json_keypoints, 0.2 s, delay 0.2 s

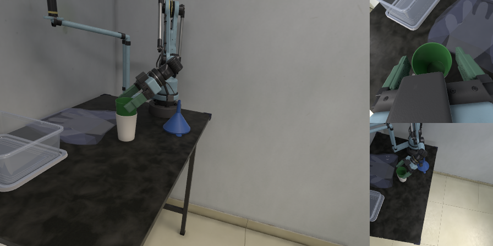R 213 -254 137, -6 -78 -62, -100 8 -1, 94. Camera 973 -476 402, -79 48 -38, 49 87 10
{"arm": {"points": [220.8, -159.9, 211.2, 270.1, -258.9, 137.6, 156.5, -249.3, 136.9]}}

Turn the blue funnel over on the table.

{"arm": {"points": [226.4, -134.2, 227.2, 275.6, -233.3, 153.6, 162.2, -223.6, 152.9]}}
